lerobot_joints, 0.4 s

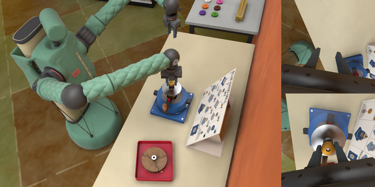R joints 125 19 -115 84 124 -83 124, 827 3 225, 0 0 -100, 93 36 0, 35. L joints 131 55 -111 103 115 -98 106, 713 342 282, 0 0 -100, 87 -49 0, 44. Torso joints 444. Base. Camera 1124 -789 1288, -33 50 -80, 91 40 -12
{"right_j1.pos": 125.0, "right_j2.pos": 19.4, "right_j3.pos": -115.2, "right_j4.pos": 84.0, "right_j5.pos": 123.9, "right_j6.pos": -82.6, "right_j7.pos": 123.9, "right_grip.pos": 32, "left_j1.pos": 131.3, "left_j2.pos": 55.0, "left_j3.pos": -110.7, "left_j4.pos": 102.9, "left_j5.pos": 114.7, "left_j6.pos": -98.3, "left_j7.pos": 106.1, "left_grip.pos": 40, "t1.pos": 444.0, "forward.pos": 0.0, "left.pos": 0.0, "turn_left.pos": 0.0}

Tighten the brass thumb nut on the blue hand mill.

{"right_j1.pos": 127.4, "right_j2.pos": 18.3, "right_j3.pos": -119.0, "right_j4.pos": 84.0, "right_j5.pos": 127.0, "right_j6.pos": -80.5, "right_j7.pos": 145.8, "right_grip.pos": 45, "left_j1.pos": 131.3, "left_j2.pos": 54.9, "left_j3.pos": -110.7, "left_j4.pos": 102.9, "left_j5.pos": 114.7, "left_j6.pos": -98.3, "left_j7.pos": 106.1, "left_grip.pos": 40, "t1.pos": 443.3, "forward.pos": -0.1, "left.pos": 0.0, "turn_left.pos": 0.0}
